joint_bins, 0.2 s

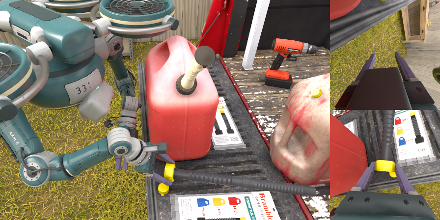R joints 51 13 -49 89 -132 76 29, 438 31 849, 36 47 -81, 46 -84 -29, 56. L joints -12 21 -31 129 32 -55 58, 269 -22 789, 44 -71 -56, 17 -55 82, 58. Torso joints 482. Camera 708 -337 1516, -46 59 -66, 78 62 0

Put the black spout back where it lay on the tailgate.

148 94 123 70 128 122 122 146 126 132 127 128 128 132 129 185 128
